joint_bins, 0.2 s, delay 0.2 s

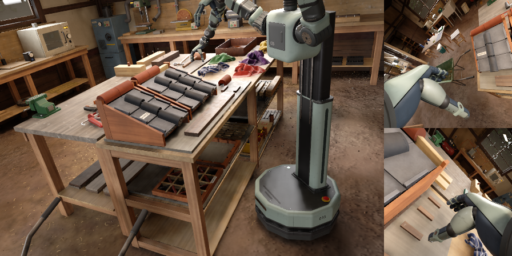R joints 144 35 -60 102 -30 7 -4, 356 -624 1021, 9 7 -99, 69 -72 1, 74, tips 13 -4 105, 18 83 105, 3 82 105, -11 83 102. L joints 158 15 54 81 68 -33 -27, 519 118 1357, 0 0 -100, -100 0 0, 81, tips 13 10 103, 18 -89 104, 3 -89 105, -11 -90 102. Torso joints 816. Base. Camera 957 1302 1516, -22 -87 -44, -94 31 -14

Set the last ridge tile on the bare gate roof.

128 151 114 130 109 137 102 234 128 128 128 128 128 128 128 128 128 128 128 128 128 128 128 128 128 128 128 255 128 128 128 128 128 128 128 128 128 128 128 128 128 128 128 128
